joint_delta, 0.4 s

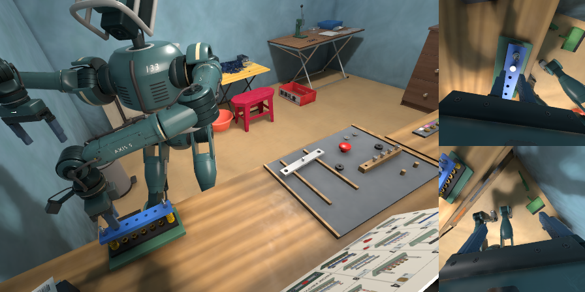R joints 128 65 -102 126 -65 99 -119, 329 -255 310, 0 0 -100, 0 -100 0, 110. L joints 93 7 -100 74 95 -81 7, 499 -19 141, 1 -1 -100, -86 -51 0, 27. Torso joints 322. Base. Camera 826 359 623, -79 -13 -60, -7 99 -13

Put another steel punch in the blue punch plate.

R499500500501499499500500 L542658500702507492542500 B500500500
